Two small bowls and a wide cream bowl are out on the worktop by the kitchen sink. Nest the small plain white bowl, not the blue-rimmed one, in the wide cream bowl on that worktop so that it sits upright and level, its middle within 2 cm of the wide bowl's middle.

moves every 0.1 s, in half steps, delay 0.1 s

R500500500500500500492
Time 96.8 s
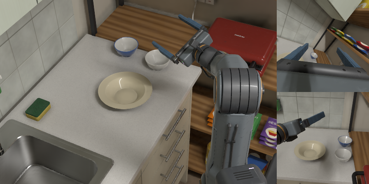C544 R520760593441507580570456556128e557698448

R499504503499500498500
R497512508497498493484
R493526520494494485500
R489540530490492476491
R485552538488492470500
R486558540487492468492
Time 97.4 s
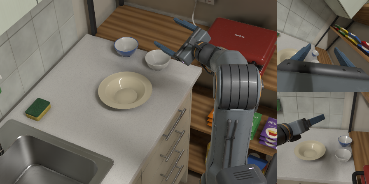C544 R519766597439517578563451560103e557698452

R487566542485490467500
R486568540484490465492
R487568542486490465500
R488568539487490467492
R490572539487490467500
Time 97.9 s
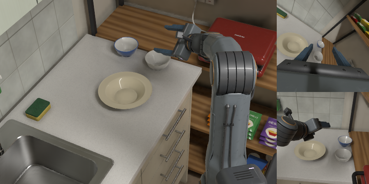C544 R515784610443547567539443573080e556701471

R489572537487490467491
R489572537487490467500
R492572533486490465492
R494572533486490465500
R495570530487490467492
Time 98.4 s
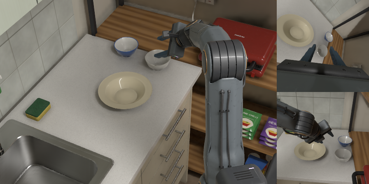C544 R513802619454569556516445582062e553705485

R496568527487490467500
R497566525486490465492
R499564524486490465500
R500560522487490467500
R502552516487492468500
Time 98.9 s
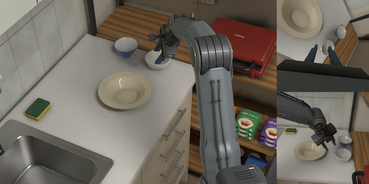C544 R512819626474587542492455589046e546714502

R503544512489494472500
R503532507492494480500
R501520504495496487500
R501508502
hold
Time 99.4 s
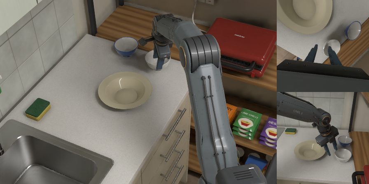C544 R512830630492594532478467592046e540723512

hold
hold
R501500502
R504506505
R507514512
R511524522499502498500
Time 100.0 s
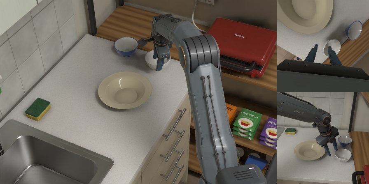C544 R512831630492594533478466592046e540723512

R516534528
R514542529500502500500
R510542526
R504538520502502499500
R502530514
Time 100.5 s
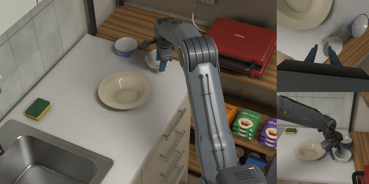C544 R516840637493594532479467592046e540729520

R499522509
R500514506
hold
R500502500
hold
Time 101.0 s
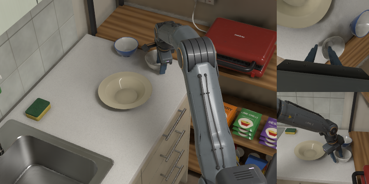C544 R516845639493594533480466592046e540733523

hold
R499500498500500500460
R499500498500500500460
R500500500500500500460
hold
R500500500500500500466
hold
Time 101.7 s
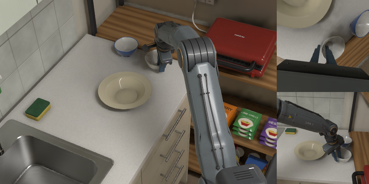C544 R516845639493594533480466592008e540733523

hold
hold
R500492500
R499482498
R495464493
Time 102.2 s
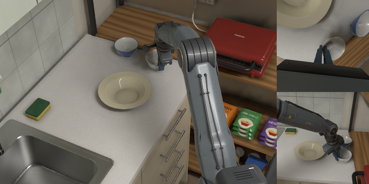C544 R516845639493594533480467592007e540733523

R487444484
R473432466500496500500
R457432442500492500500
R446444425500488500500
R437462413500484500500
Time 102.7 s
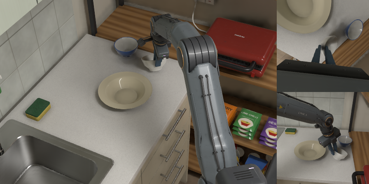C544 R509829630492594533476466591018e539721510

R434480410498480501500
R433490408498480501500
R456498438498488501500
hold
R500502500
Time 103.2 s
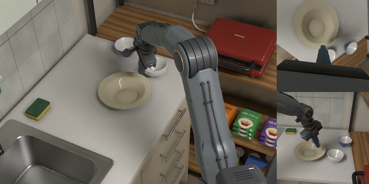C544 R494825610488594532464466587000e536714499

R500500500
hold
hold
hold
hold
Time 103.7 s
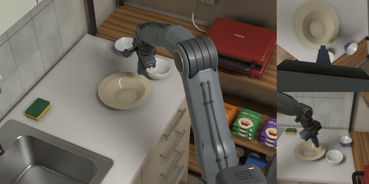C544 R494825610487594531464467587000e537714499

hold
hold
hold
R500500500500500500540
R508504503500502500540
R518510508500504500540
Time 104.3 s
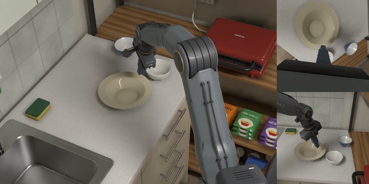C544 R495826610488594531464467587004e537714499

R533516513500506500540
R543522517500510500521
R549526519500510500500
R547530520500510500500
R545532521500512500500
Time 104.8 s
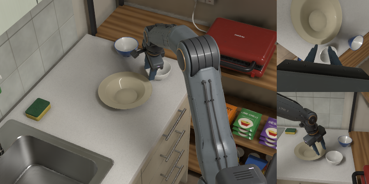C544 R506832615490594531472467590046e539716503

R542534520499512498500
R541534520499510498500
R534536521500508500500
R525536518
R514532514
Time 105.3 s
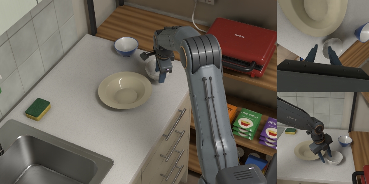C544 R515841620492595532479468592046e541720509

R506524510
R504514505
hold
R500502500
hold
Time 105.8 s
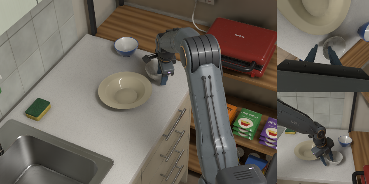C544 R516845621492595532479467592046e541722512

hold
R500498500500500500460
R500498500500500500460
R500500500500500500460
hold
hold
R500500500500500500475
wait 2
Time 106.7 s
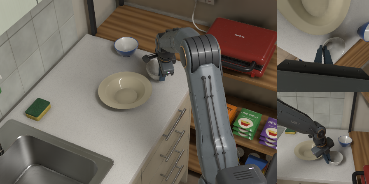C544 R516845621493595532479467592007e541722512

R499500498
R499490498
R499478496
R493456494
R481440486
R464432469502494499500
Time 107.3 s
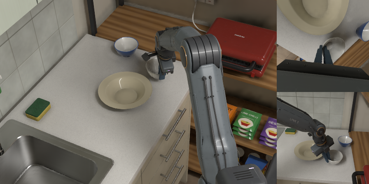C544 R515839620493595531479468592007e541719507

R446436451500488500500
R432452439500484500500
R424470434500480500500
R422490430500478500500
R424500429501480502500
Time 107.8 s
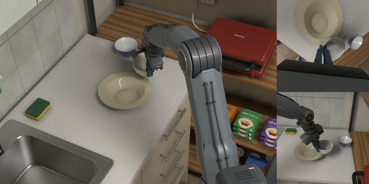C544 R499826606489595531466467588007e538712494

R432510439501484502500
R446514451500488500500
R463514467
R478510479
R490504491
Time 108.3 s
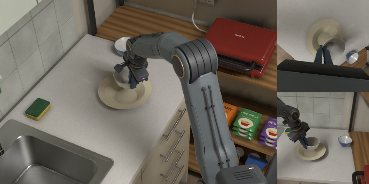C544 R485829593486594530457467584007e535710490

R497500497
hold
R500498500501500502500
hold
hold
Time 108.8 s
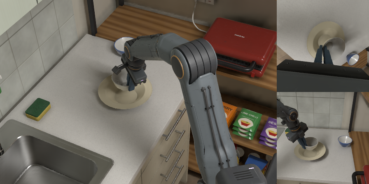C544 R483830592485594529457467584007e535710490

R498512501
R496528501
R494542502
R496546501
R498544501
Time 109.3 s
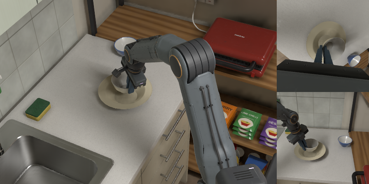C544 R483835592485594529457467584007e533711492

R500534500
R500522500
R500512500
R500506500
hold
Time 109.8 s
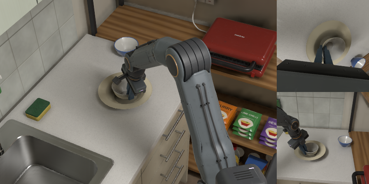C544 R482843593485594530457467584007e531714496

hold
R500502500498500501513
hold
hold
hold
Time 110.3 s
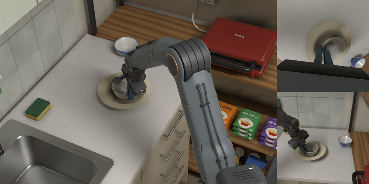C544 R482844592485594529458467584020e531714496

hold
hold
R499496498
R500490496
R503480492
R506466489
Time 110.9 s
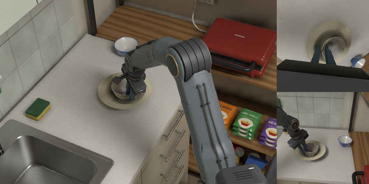C544 R483842592485594529458467584020e531714495

R507450486
R510438481
R511430478499500498540
R513426478499500498540
R511430478500500500540
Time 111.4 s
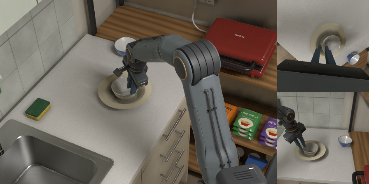C544 R485825587485594529457467584020e537707484

R510436481498500501540
R509448484498500501540
R506464489500500500540
R503480492500500500540
R499494498499500498540
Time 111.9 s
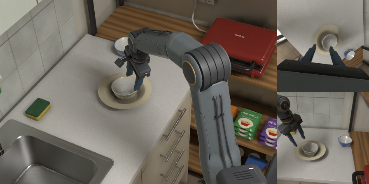C544 R487813583485594529458467584076e541704476

R500498500500500500540
R500500500500500500530
hold
hold
hold
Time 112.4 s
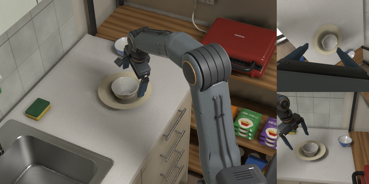C544 R487813583485595529458467584128e541704476

hold
hold
hold
hold
hold
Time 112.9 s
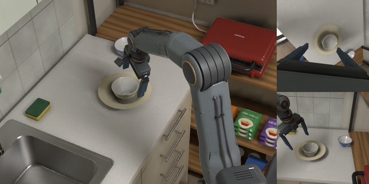C544 R487813583485595529458467584128e541704476

hold
hold
hold
hold
hold
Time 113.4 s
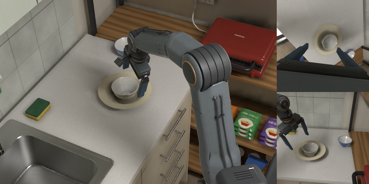C544 R487813583485595529458467584128e541704476

done
